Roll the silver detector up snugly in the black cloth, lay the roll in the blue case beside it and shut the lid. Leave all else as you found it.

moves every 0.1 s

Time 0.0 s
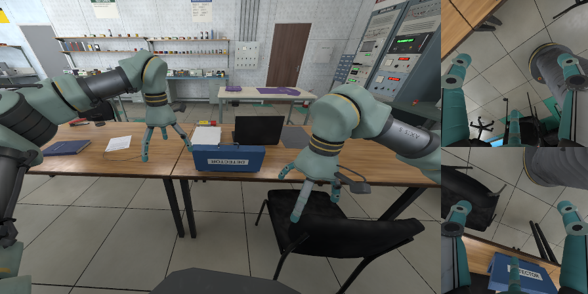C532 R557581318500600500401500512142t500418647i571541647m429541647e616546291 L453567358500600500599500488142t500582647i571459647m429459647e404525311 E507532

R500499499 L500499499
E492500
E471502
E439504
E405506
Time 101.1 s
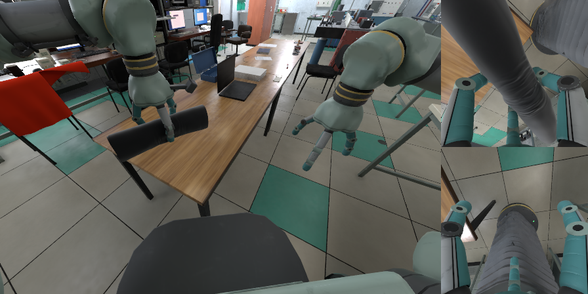C545 R568575324500600500537500407142t500418646i571541647m429541647e627533289 L461563329500600500561500421054t500538648i526480647m473480647e400512295 E494545

B499509489
B499510488
B498510487
B498510487
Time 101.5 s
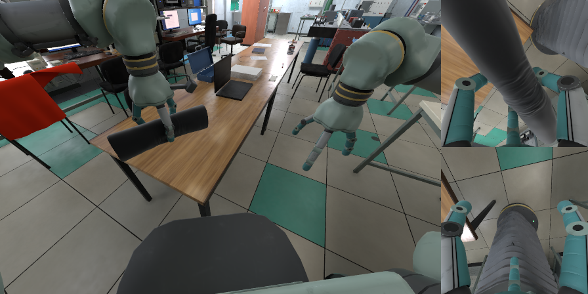C545 R569575324500600500537500407142t500418646i571541647m429541647e627533289 L461563329500600500561500421054t500538648i526480647m473480647e400512295 E494545

B498511487
B499511487
B499510488
B499509489
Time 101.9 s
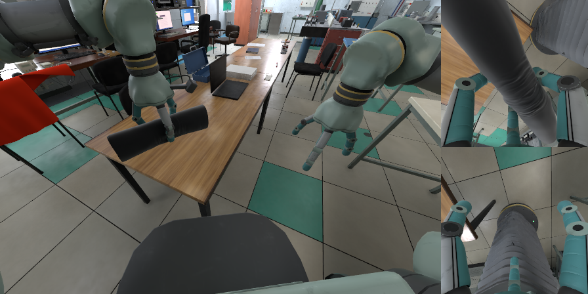C545 R569575324500600500537500407142t500418646i571541647m429541647e628533290 L461563329500600500561500421054t500538648i526480647m473480647e400512295 E494545

B499508490
B499506492
B499505494
B499504496
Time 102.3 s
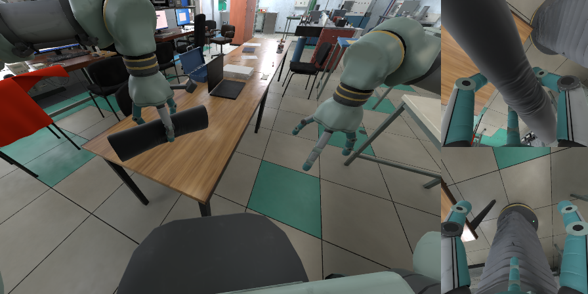C545 R569575324500600500537500407142t500418646i571541647m429541647e628533289 L461563329500600500561500421054t500538648i526480647m473480647e400512295 E494545

hold
B500501499
B500501499
B500503498
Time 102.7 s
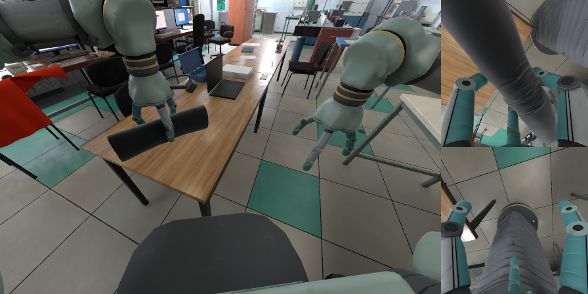C545 R569575324500600500537500407142t500418646i571541647m429541647e627533289 L461563329500600500561500421054t500538648i526480647m473480647e400512295 E494545

B501505498
B501506497
B501507497
B500509497
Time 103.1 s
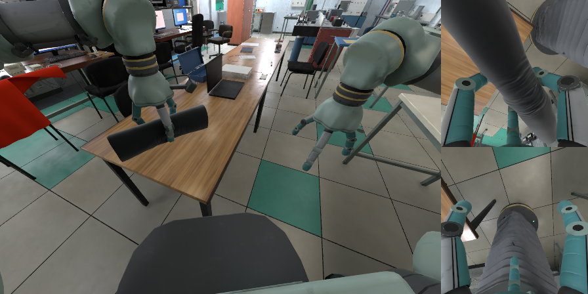C545 R568575324500600500537500407142t500418646i571541647m429541647e627533289 L461563329500600500561500421054t500538648i526480647m473480647e400512295 E494545

B500510496
B501510495
B501511495
B501511496
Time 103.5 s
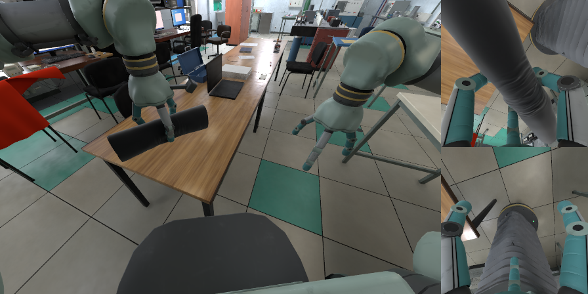C545 R569575324500600500537500407142t500418646i571541647m429541647e627533289 L461562329500600500561500421054t500538648i526480647m473480647e400512295 E494545

B501511496
B501510496
B501510496
B500509496
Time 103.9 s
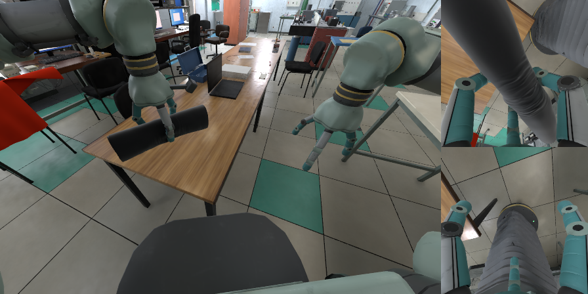C545 R569575324500600500537500407142t500418646i571541647m429541647e628533289 L461563329500600500561500421054t500538648i526480647m473480647e400512295 E494545

B500508496
B500507497
B501505498
B501503499
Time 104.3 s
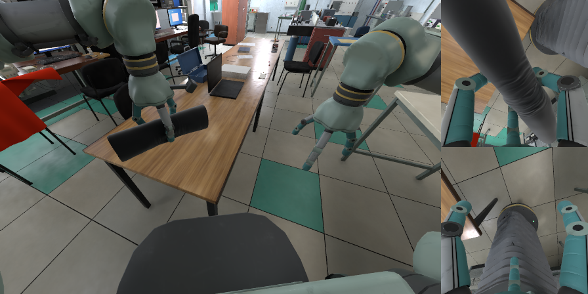C545 R569575324500600500537500407142t500418646i571541647m429541647e628533290 L461563329500600500561500421054t500538648i526480647m473480647e400512295 E494545

hold
B500501500
B500502499
B500503498
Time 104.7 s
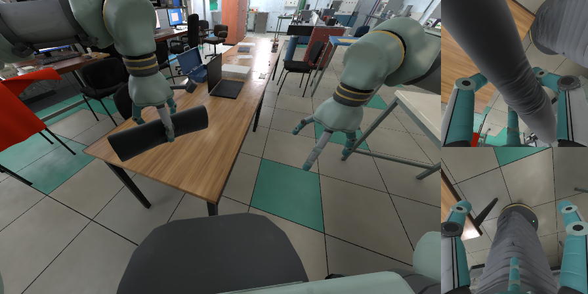C545 R568575324500600500537500407142t500418646i571541647m429541647e627533289 L461563329500600500561500421054t500538648i526480647m473480647e400512295 E494545

B500505498
B500506498
B501508497
B501509496
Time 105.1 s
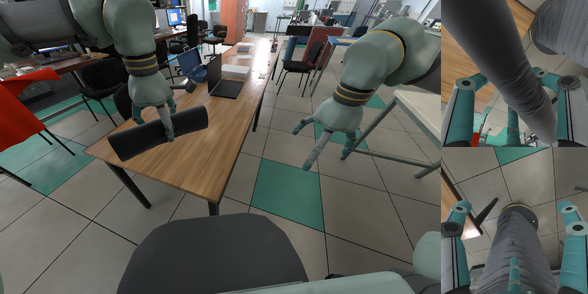C545 R568575324500600500537500407142t500418646i571541647m429541647e627533290 L461563329500600500561500421054t500538648i526480647m473480647e400512295 E494545

B501510496
B501510496
B501510496
B501511495
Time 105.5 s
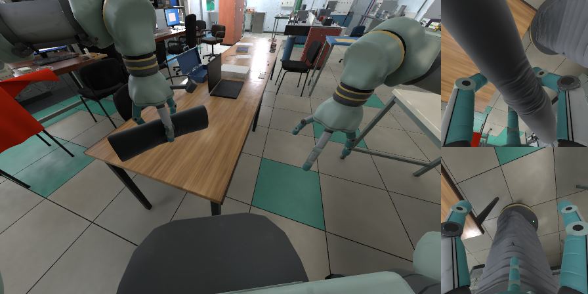C545 R569575324500600500537500407142t500418646i571541647m429541647e627533289 L461563329500600500561500421054t500538648i526480647m473480647e400512295 E494545

B500511495
B500511495
B501510496
B501509496
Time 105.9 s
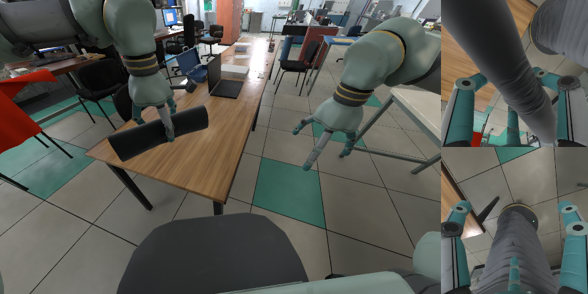C545 R569575324500600500537500407142t500418646i571541647m429541647e627533290 L461563329500600500561500421054t500538648i526480647m473480647e400512295 E494545

B501507497
B500506497
B501505498
B500504498
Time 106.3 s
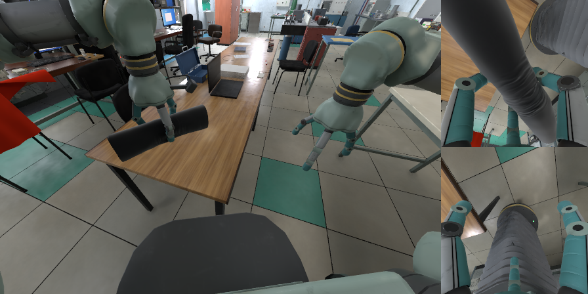C545 R569575324500600500537500407142t500418646i571541647m429541647e627533289 L461563329500600500561500421054t500538648i526480647m473480647e400512295 E494545

hold
B500501500
B500502500
B500503499
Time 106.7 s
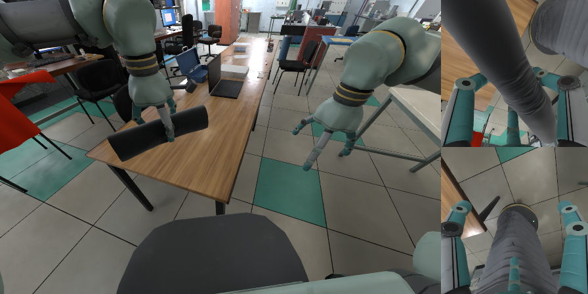C545 R569575324500600500537500407142t500418646i571541647m429541647e627533289 L461563329500600500561500421054t500538648i526480647m473480647e400512295 E494545

B500505498
B501506497
B501507497
B501508496
